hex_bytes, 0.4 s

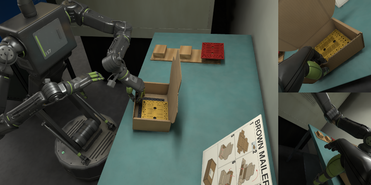R -311 724 812, 33 88 35, 58 -48 65, 96, tips 15 -12 123, 21 101 126, 4 106 125, -12 106 121, -28 104 102. L -104 767 743, -13 99 1, -98 -13 14, 0, tips 16 -40 123, 20 -52 125, 3 -51 125, -12 -51 121, -27 -50 109. Base. Camera 1690, -8 69 72, 99 11 0

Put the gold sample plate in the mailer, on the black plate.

8008008008008008000008008008008008008008008008008008008008008008007FE8539059957FB802FFF7F2800803800800800800800800800800800800800800800800800
